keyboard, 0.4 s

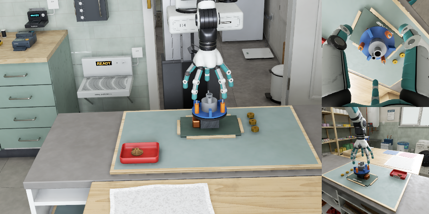R 135 668 1485, 0 100 0, 94 0 -35, 157, tips 0 -86 147, 83 -27 147, 51 70 147, -51 70 147, -83 -27 147. Base. Camera 849, -2 44 90, 100 6 0

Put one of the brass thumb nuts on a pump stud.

> d16 w7 x29 thumb 0 9 0 index -13 4 0 middle -8 -11 0 ring 8 -11 0 little 13 4 0
